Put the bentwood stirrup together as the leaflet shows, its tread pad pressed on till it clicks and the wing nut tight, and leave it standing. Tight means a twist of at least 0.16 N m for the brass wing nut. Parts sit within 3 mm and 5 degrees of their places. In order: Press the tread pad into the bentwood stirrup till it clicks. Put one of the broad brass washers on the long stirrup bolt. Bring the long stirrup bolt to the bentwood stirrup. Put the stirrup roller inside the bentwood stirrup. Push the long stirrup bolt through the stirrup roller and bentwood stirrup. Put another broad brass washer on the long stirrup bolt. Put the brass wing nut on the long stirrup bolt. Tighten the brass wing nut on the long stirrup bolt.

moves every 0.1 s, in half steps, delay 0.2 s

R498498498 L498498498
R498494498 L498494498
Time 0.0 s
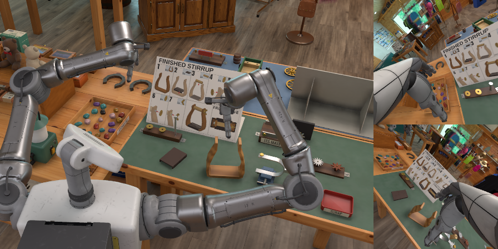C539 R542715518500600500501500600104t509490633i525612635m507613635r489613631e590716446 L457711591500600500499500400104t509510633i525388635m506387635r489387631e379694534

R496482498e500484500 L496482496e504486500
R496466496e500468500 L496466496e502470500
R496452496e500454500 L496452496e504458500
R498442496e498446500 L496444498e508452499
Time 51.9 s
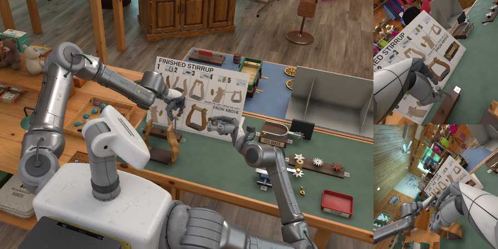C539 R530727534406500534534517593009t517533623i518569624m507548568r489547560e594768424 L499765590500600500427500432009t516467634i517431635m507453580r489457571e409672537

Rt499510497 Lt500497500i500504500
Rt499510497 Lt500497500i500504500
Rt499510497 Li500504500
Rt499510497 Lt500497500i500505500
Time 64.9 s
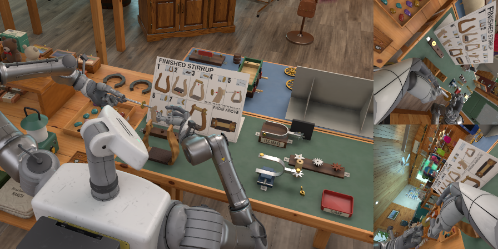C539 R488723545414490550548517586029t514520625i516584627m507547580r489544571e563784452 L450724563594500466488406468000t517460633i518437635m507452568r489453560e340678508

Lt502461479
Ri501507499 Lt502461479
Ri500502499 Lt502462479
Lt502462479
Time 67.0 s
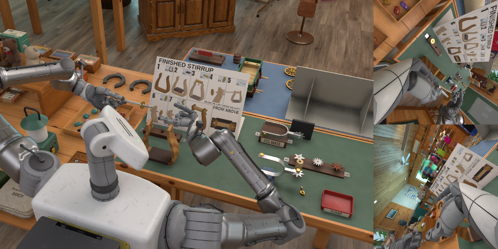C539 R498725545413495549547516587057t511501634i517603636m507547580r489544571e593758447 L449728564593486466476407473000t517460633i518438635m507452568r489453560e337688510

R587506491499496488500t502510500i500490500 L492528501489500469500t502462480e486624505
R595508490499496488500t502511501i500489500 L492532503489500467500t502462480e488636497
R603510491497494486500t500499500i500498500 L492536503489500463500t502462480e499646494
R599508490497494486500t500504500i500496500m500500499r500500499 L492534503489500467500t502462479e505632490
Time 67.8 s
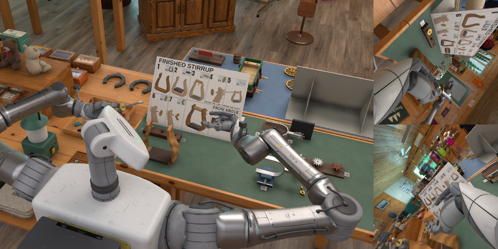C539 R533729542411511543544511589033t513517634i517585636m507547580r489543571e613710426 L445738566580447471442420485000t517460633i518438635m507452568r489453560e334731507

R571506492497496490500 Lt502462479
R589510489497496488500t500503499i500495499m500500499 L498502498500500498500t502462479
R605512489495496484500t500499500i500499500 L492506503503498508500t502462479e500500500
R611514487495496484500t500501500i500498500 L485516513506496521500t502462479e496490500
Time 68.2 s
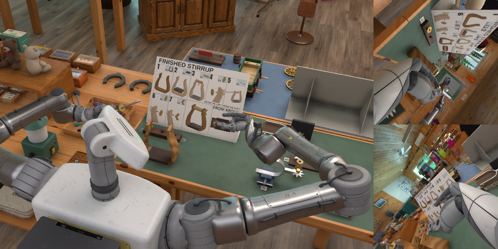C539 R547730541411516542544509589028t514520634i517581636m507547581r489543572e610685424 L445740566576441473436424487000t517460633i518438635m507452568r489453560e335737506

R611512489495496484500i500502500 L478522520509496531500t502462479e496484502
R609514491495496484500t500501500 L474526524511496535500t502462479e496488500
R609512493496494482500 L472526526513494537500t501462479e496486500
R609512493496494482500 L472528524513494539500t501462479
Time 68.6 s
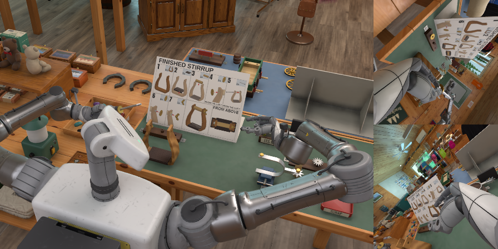C539 R570733539412526540542506590026t514521634i517580635m507547580r489544572e607676422 L441744569585455471449416482000t517460633i518438635m507452568r489453560e334734506

R609512491495496484500 L474526524511494539500t501462479
R609512491495496484500 L474526524511494537500t501462479
R609514491497496484500 L482526519511496535500t501462479
R607518491497496484500 L493524513509496531500t501462479
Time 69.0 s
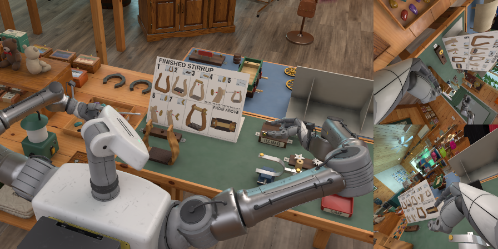C539 R593735537414537535540504592027t514521634i517580635m507547580r489544572e606675425 L436752575594482472474407473000t517460633i518438635m507452568r489453560e333727507

R605528489497496484500 L514518501506498519500t501462479
R601538486497496484500 L527510492503498508500t501462479
R598548484497498484500 L523504490t501462479
R590552485497498486500e497562564 L508498495t501462479
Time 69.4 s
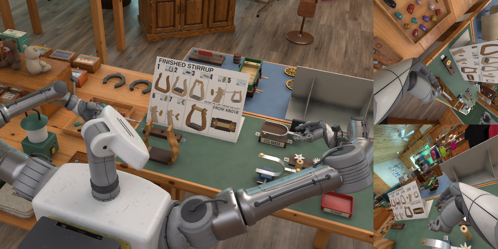C539 R616741535418547531536502593027t514521634i517581635m507547580r489544572e607681432 L436757577596501473491406467000t517460633i518438635m507452568r489453560e334723509

R573548486499496488500e492566568 L500498496t501462479i510546468
R555536491499496490500 Lt501462479
R531520493 Lt501462479
Lt501462480i510546469
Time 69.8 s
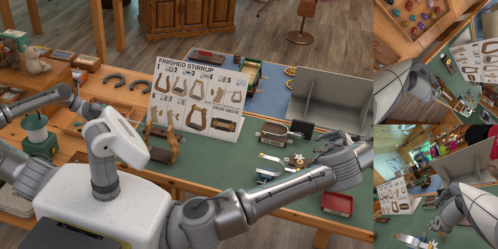C539 R634751532422555528534500594027t514521634i517581635m507547580r489544572e606693443 L439758577597501474492406466000t517460633i518438635m507452568r489453560e334723509

Lt501462480
R496498498 Lt501462480
Lt501462480
Lt501462480
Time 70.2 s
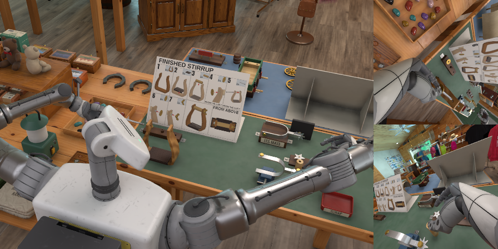C539 R637753531422557528534500594027t514521634i517581635m507547580r489544572e606695444 L439757577597501474492406466000t517460633i518438635m507452568r489453560e334723509

Lt501462480
Lt501462480
R496496496 Lt501462480
R494496498 L496498498t501462480
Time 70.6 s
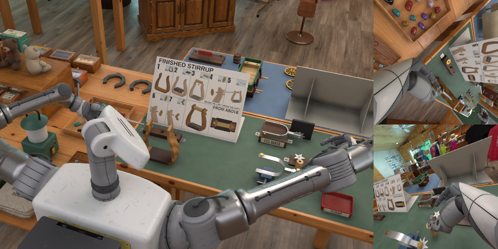C539 R637753532422557528534500594027t514521634i517581635m507547580r489544572e606695444 L439758577597501474492406467000t517460633i518438635m507452568r489453560e334723509

Lt501462480
Lt501462480
Lt501462480
Lt501462480
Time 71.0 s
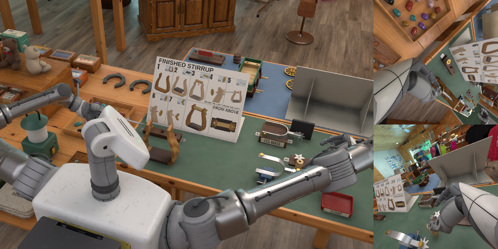C539 R636753532422557528534500594027t514521634i517581635m507547580r489544572e606694444 L438758577597501474492406467000t517460633i518438635m507452568r489453560e334723509

R496508498500500498500 Lt501462480
R494532501 L498498498t501462480
R492556505 Lt501462480
R491572507 Lt501462480
R489576507e487560533 Lt501462479
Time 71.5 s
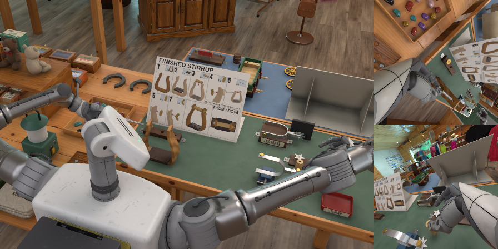C539 R635759532423557527534500594027t514521634i517581635m507547580r489544572e606698446 L438758577597501474492406466000t517460633i518438635m507452568r489453560e334723509

R485572507500502498500e489550531 Lt501462479
R481560506 Lt501462480
R475548506 Lt501462480
R478534504 Lt501462480
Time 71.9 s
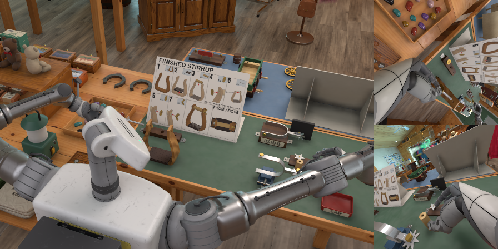C539 R633774535423558528534500594027t514521634i517581635m507547580r489544572e605707450 L438757577597501474492406466000t517460633i518438635m507452568r489453560e334723509

R486514503 Lt501462479
Lt501462479
Lt501462480
Lt501462480
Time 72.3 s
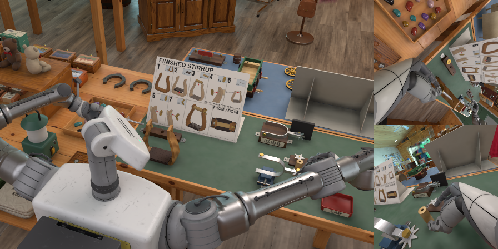C539 R630779536423558528534500594027t514521634i517581635m507547580r489544572e604709451 L438758577597501474492406467000t517460633i518438635m507452568r489453560e334723509

Lt501462480
Lt501462479
R494504499 Lt501462479
R482514502 Lt501462480
R471520506500500502500 Lt501462480
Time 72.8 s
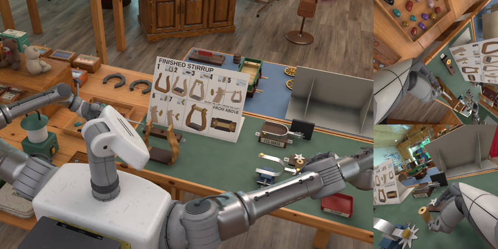C539 R630779536424558528534500594027t514521634i517581635m507547580r489544572e604709451 L438758577597501474492406466000t517460633i518438635m507452568r489453560e334723509

R469522507 Lt501462479
R471520508 Lt501462479
R473518506 Lt501462479
R480510502 Lt501462480
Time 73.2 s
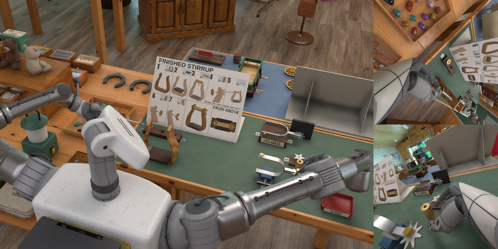C539 R625784538423557528534500594027t514521634i517581635m507547580r489544572e604710451 L438758577597501474492406467000t517460633i518438635m507452568r489453560e334723509

R490504499 Lt501462480
Lt501462479
Lt501462479
Rt500503500i499498500 Lt501462479
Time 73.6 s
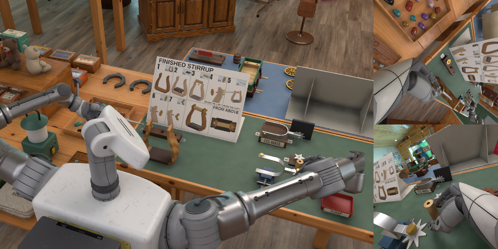C539 R622786538423557528534500594027t514521634i517581635m507547580r489544572e604710451 L438758577597501474492406466000t517460633i518438635m507452568r489453560e334723509

Rt501505500i500496500 Lt501462480
Ri500496500 Lt501462480
Rt501504500i500496500 Lt501462479i510546468
Rt501503500i500496500 Lt501462479
Rt501503500i500496500 Lt501462479
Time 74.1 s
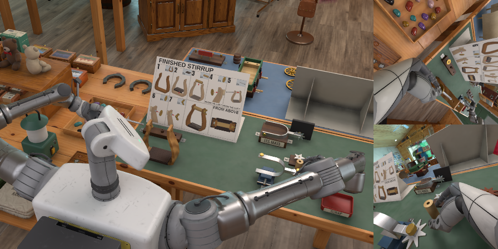C539 R622786538423557528534500594020t514526634i517577635m507547580r489544572e604710451 L438758577597501474492406467000t517460633i518438635m507452568r489453560e334723509

Rt501503500i500496500 Lt501462480
Rt501503500i500496500 Lt501462480
Rt501503500i500496500 Lt501462480
Rt501503500i500496500 Lt501462480
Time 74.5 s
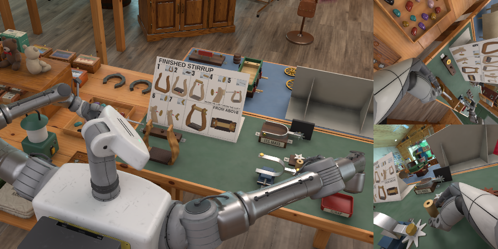C539 R622786538423557528534500594014t515529634i517572635m507547580r489544572e604710451 L438758577597501474492406466000t517460633i518438635m507452568r489453560e334723509

Rt501503500i500496500 Lt501462479
Rt500504499i500495499 Lt501462479
Rt502522493i504477492m500500498r500500497 Lt501462480
Rt504538483i507463481m500500496 Lt501462480
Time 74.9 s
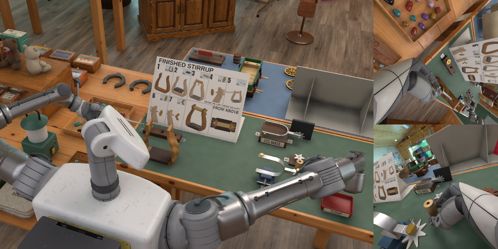C539 R622786538423557528534500594011t515531634i517569636m507547580r489544572e604710451 L438758577597501474492406466000t517460633i518438635m507452568r489453560e334723509

Rt506544477i509458475r500500497 Lt501462480
Rt506544477i508458475m500500497r500500497 Lt501462479
Rt506544477m500500497r500500497 Lt501462479
Rt505542478i509457475m500500497r500500497 Lt501462480
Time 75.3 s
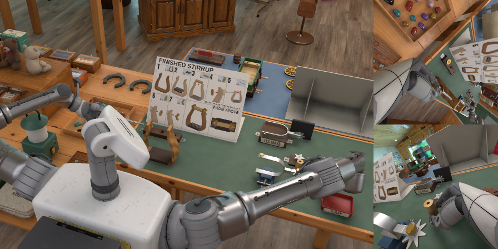C539 R622786538423557528534500594007t516535633i517568635m507547576r489544568e604710451 L438758577597501474492406467000t517460633i518438635m507452568r489453560e334723509

Rt505541479m500500497r500500497 Lt501462480
R502488498t505541479m500500497r500501497 Lt501462480
R510466499t505541479i509455474m500500497r500501497 Lt501462479
R516446499t505541479m500500497r500501497 Lt501462479
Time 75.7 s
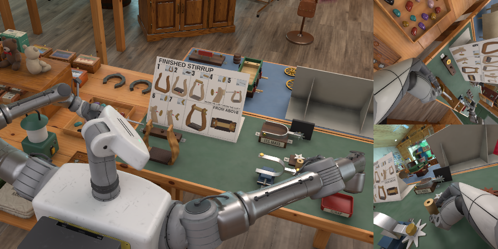C539 R622785538423557528534500594006t516535633i517569635m507547572r489544564e604709451 L438758577597501474492406467000t517460633i518438635m507452568r489453560e334723509

R520436500t505541479m500501497r500501498 Lt501462480
R516428499500504500500t505541479 Lt501462480
R508418499500510500500t505541479r500502499 Lt501462480
R494406496500520500500t504541479 Lt501462479
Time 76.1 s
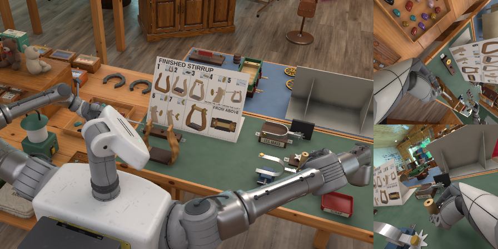C539 R626774539423557529535500594007t516535633i517569635m507548568r489545561e605702450 L438758577597501474492406467000t517460633i518438635m507452568r489453560e334723509

R481396492500528500500t504540479 Lt501462479
R464394493500534500500t504540479 Lt501462479
R448402498500538500500t504540479 Lt501462480
R429420504500538500500t504540479 Lt501462480
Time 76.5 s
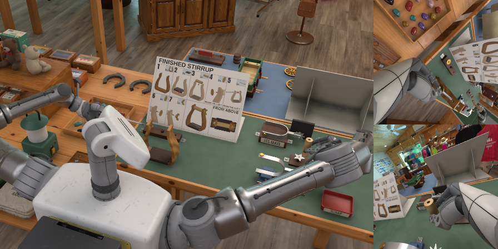C539 R624754539430557543552500585007t516535633i517569635m507548568r489547560e605680436 L438758577597501474492406466000t517460633i518438635m507452568r489453560e334723509

R411444513500538500500t504540479 Lt501462479
R396464517500536500500t504540479 Lt501462479
R388476521498536500500t504540479 Lt501462479
R386482521498536500500t504540480 Lt501462480
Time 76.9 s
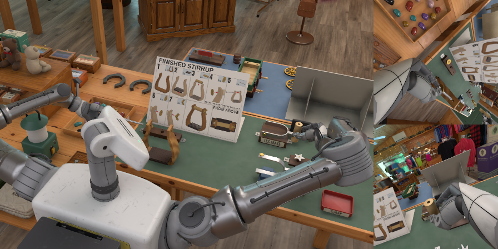C539 R607741542444556561574500568007t516536633i517569635m507548568r489547560e603666424 L438758577597501474492406467000t517460633i518438635m507452568r489453560e334723509

R386486519498534500500t504540480 Lt501462480
R388486515498534504500t504540480 Lt501462479
R389486513497534510500t504540480 Lt501462479
R395492507495534518500t504540480 Lt501462479
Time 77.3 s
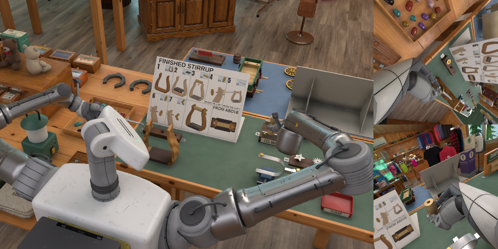C539 R584738547461557572588502547007t516536633i517569635m507548568r489547560e605671425 L438758577597501474492406466000t517460633i518438635m507452568r489453560e334723509

R406498500494530524500t504540479 Lt501462480
R418504493494526528500t504540479 Lt501462480
R431506486491522531500t504540480 Lt501462479
R439508485491520533500t504540480e480494543 Lt501462479
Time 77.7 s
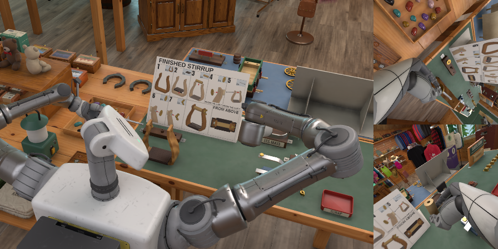C539 R565737547469555578595517526007t516536633i517569635m507548568r489547560e601670438 L438758577597501474492406467000t517460633i518438635m507452568r489453560e334723509

R441510483491520535500t504540480e483496537 Lt501462479
R441510483493518536500t504540479e485500533 Lt501462480
R441510483493518536500t504540479 Lt501462480
R443508483491518533500t503540479 Lt501462479
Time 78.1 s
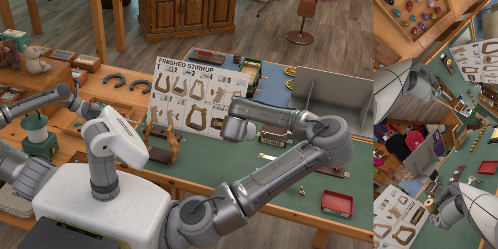C539 R552739544467551579590541511007t516536633i517569635m507548568r489547560e598669445 L438758577597501474492406467000t517460633i518438635m507452568r489453560e334723509

R443508481491518533500t503540480 Lt501462479
R443510481491518533500t503540480 Lt501462479
R443510481493518534500t503540479 Lt501462479
R441508481493518536500t503540479i509455473 Lt501462480
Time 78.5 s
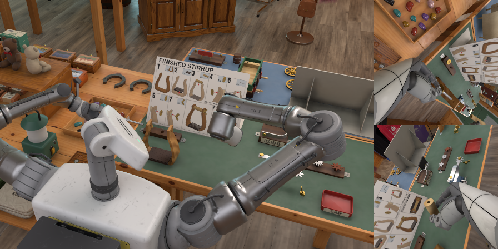C539 R540741541466548581578562496007t516536633i517569635m507548568r489547560e595670451 L438758577597501474492406467000t517460633i518438635m507452568r489453560e334723509

R441508481493518536500t503540480e488508527 Lt501462479
R441508481493516534500t503540480 Lt501462479
R441508481493516534500t503540480 Lt500462479
R442510479491518535500t503540480 Lt500462479
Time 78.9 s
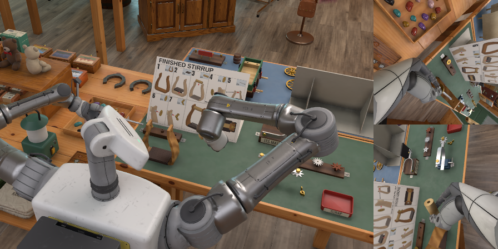C539 R527743538466543584560579484007t516536633i517569635m507548568r489547560e593672457 L438758577597501474492406467000t517460633i518438635m507452568r489453560e334723509

R444510479491518535500t503540480 Lt500462479
R441508481493518534500t503540480 Lt500462479
R441508481493518534500t503540480 Lt500462479
R442508479493516534500t503540480e488520527 Lt500462479
